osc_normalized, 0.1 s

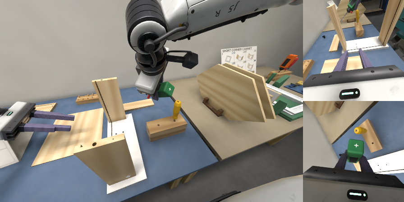R 464 -152 239, 46 -28 -84, -62 58 -53, 42. L 499 213 141, 0 -88 -47, -100 0 0, 44. Base. Camera 152 -26 470, 73 -23 -64, -30 -95 0

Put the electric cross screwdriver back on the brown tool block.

[-0.004, 0.004, -0.003, -0.111, 0.078, 0.189, 0.50, 0.000, 0.000, 0.000, 0.000, 0.000, 0.000, 0.32, 0.000, 0.000, 0.000]
